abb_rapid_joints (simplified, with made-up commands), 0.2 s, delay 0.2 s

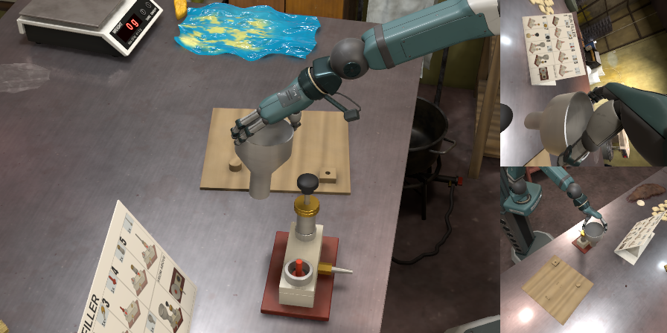R joints 21 17 97 16 -34, 649 -229 309, 15 -42 -90, 99 11 12, 96, tips 15 -14 121, 22 111 121, 5 110 125. Torso joints 604. Base. Camera 1096 990 1334, -24 -72 -65, -94 33 -1
MoveAbsJ [20.6,17.4,96.6,16.1,-34.2], v10, fine, tool0;
g_MoveTo 96.0;
Set_thumb [15.0,-14.4,121.4];
Set_index [21.9,110.7,121.0];
Set_middle [4.9,109.5,124.7];
Set_torso [604.0];
Set_base [0.0,0.0,0.0];

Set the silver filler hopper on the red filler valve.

MoveAbsJ [11.4,12.4,104.7,10.9,-32.3], v300, fine, tool0;
g_MoveTo 94.4;
Set_thumb [12.0,-3.7,123.6];
Set_index [20.7,102.9,123.9];
Set_middle [5.5,98.0,126.4];
